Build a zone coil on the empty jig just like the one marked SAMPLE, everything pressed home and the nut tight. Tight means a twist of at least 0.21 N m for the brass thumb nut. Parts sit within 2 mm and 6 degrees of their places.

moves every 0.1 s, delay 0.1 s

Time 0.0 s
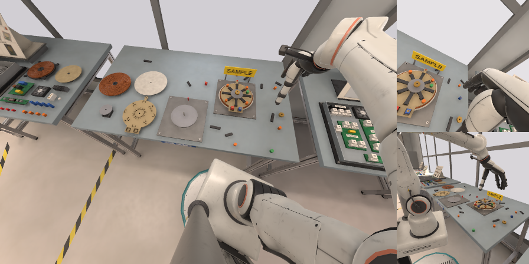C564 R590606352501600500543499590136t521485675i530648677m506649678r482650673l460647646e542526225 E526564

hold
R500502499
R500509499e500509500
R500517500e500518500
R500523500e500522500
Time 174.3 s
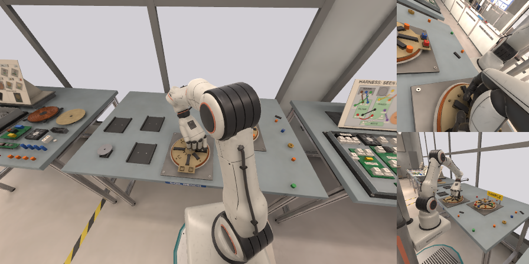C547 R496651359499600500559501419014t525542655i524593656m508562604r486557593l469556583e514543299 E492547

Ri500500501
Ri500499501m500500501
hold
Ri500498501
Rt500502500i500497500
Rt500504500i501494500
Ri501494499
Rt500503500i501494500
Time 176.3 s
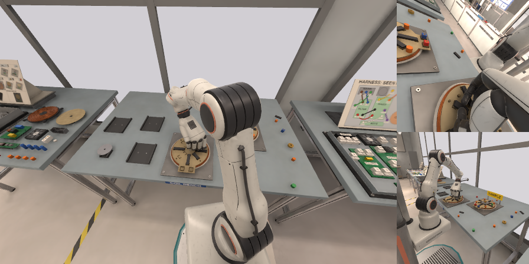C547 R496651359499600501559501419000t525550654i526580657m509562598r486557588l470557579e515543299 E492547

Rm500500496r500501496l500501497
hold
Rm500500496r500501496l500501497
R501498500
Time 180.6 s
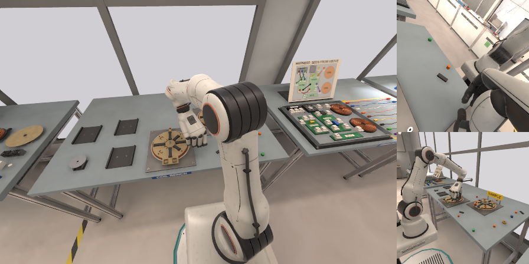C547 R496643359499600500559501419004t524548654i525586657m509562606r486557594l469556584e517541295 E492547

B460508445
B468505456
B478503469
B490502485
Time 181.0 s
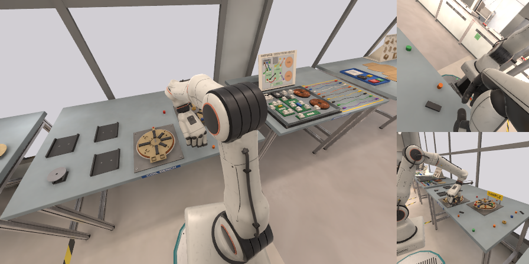C547 R496643359499600501559501419004t524548654i525586657m509562606r486557594l469556584e516541297 E492547

hold
hold
hold
hold
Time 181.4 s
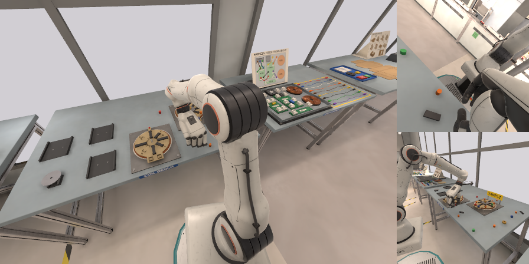C547 R496643359499600501559501419004t524548654i525586657m509562606r486557594l469556584e516541297 E492547

R502498500500493500500
R504498502500485500500
R506498504500476500500
R508498506500469500500
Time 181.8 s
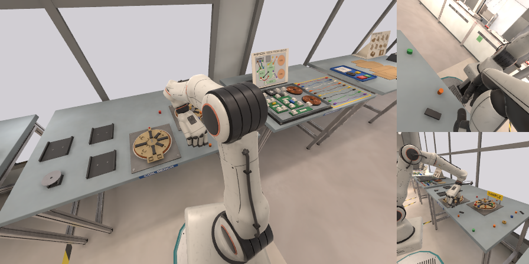C547 R497643360499600500571501429004t524548654i525586657m509562606r486557594l469556584e516540294 E492547

R508499506501466500500
R508500506501465500500
R508502506501464499500
R508503507501465499500
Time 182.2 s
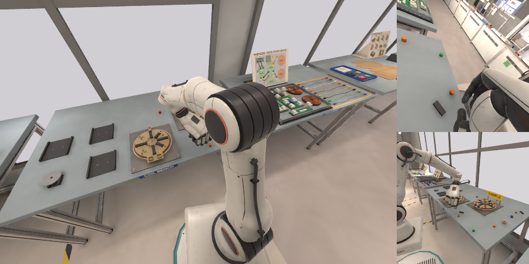C547 R500643363499600500596501474004t524548654i525586657m509562606r486557594l469556584e518537285 E492547

R508504507501465500500
R508505506501465500500
R508506506501465500500
R508507506501465500500
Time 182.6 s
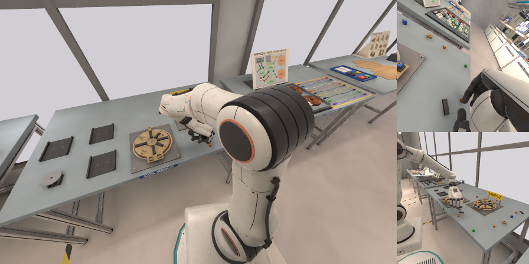C547 R503646366499600499596501526004t524548654i525586657m509562606r486557594l469556584e524533275 E492547

R508508506501467500500
R507508505502470500500
R506507503502477501500
R504505501501485501500
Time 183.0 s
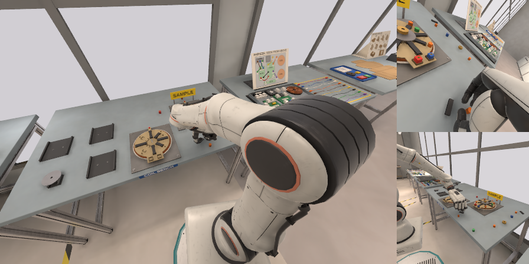C547 R506649369500600499573500568004t524548654i525586657m509562606r486557594l469556584e530532266 E492547

R502502501501493500500
hold
hold
hold
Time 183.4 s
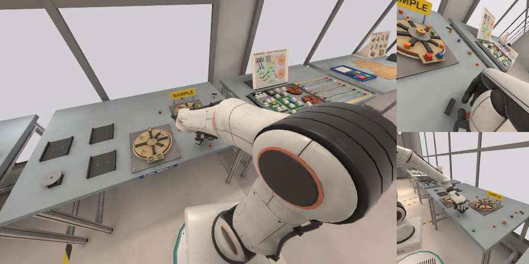C547 R507650370500600500566500575004t524548654i525586657m509562606r486557594l469556584e531532265 E492547

hold
hold
R501500500
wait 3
R501505500
R501510500
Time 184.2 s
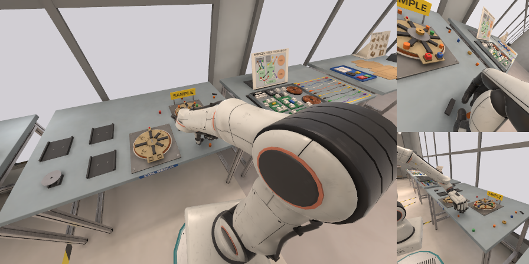C547 R507651370500600500567500575004t524548654i525586657m509562606r486557594l469556584e531532266 E492547

R501513500
R501511500501500501500
R501509500
R501507500
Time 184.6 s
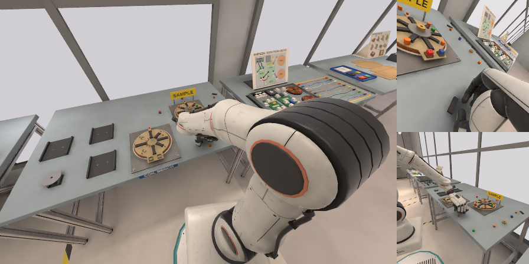C547 R507656370499600501566500575004t524548654i525586657m509562606r486557594l469556584e529532268 E492547

R498504501
R496501503
R496497504
R496494504
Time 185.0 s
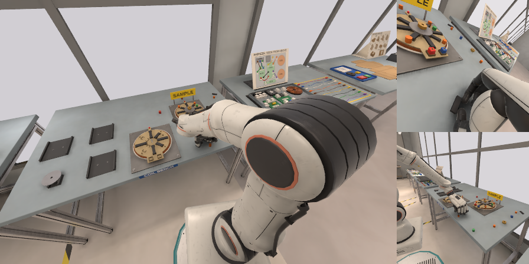C547 R506657371499600501567500575004t524548654i525586657m509562606r486557594l469556584e528532270 E492547

R498489502
R500486500
R502486498
R502488499
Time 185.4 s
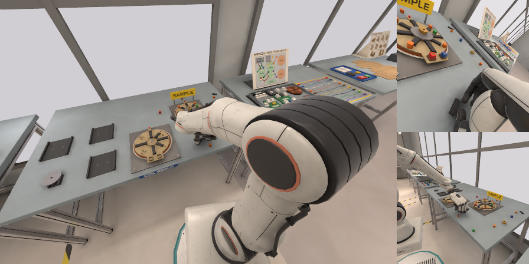C547 R505653372499600501567500575004t524548654i525586657m509562606r486557594l469556584e530532268 E492547

R501493499
hold
hold
hold
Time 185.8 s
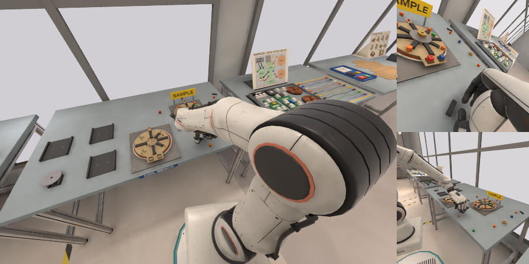C547 R505651371499600501567500575004t524548654i525586657m509562606r486557594l469556584e530532267 E492547

R501489500t500494500i499505500
R501479500
R501475500
R501478500
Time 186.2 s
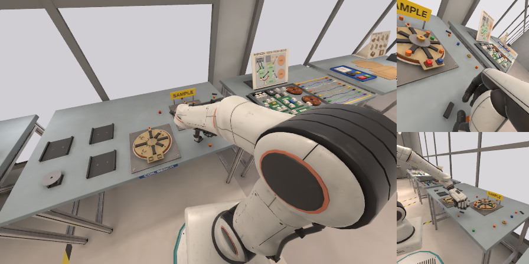C547 R505644372499600501567500575012t524543654i525590657m509562606r486557594l469556584e532532263 E492547

R501486500
hold
R500500499
hold
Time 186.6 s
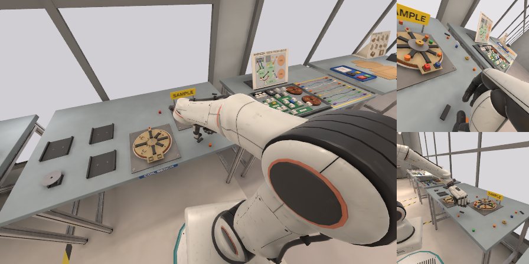C547 R505640371499600501567500575012t524543654i524590657m509562606r486557594l469556584e533532262 E492547

hold
hold
B503501499
B513503499
B527507500
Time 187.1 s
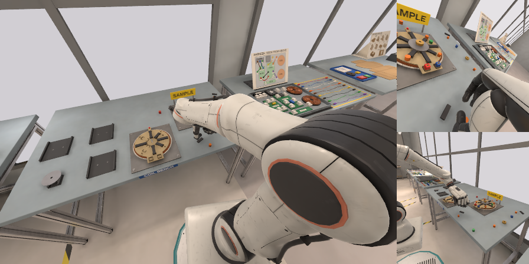C547 R505640372499600501567500575012t524543654i524590657m509562606r486557594l469556584e532532263 E492547

B540511500
B550513499
B556514498
B557515498
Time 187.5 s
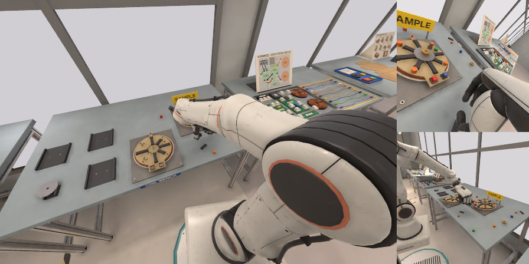C547 R505640372499600501567500575012t524543654i524590657m509562606r486557594l469556584e533532262 E492547

B555515499
B550513499
B540511499
B529508499
